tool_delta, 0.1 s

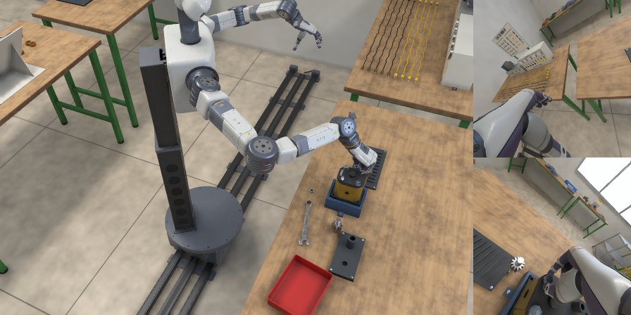R 437 1189 1045, -1 100 -1, 92 1 -40, 4, tips 15 33 124, 17 60 126, 7 44 65, -10 41 58, -21 40 52. L 297 1074 1717, 0 100 0, -99 0 -17, 96, tips 15 12 123, 21 -106 124, 4 -106 125, -13 -107 122, -28 -104 102. Base. Camera 1372, -2 73 69, 100 3 0

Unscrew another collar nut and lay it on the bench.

R500500500499501452496t501513496i502485495m500501498r500500500l500500499 L500500500 B500500500
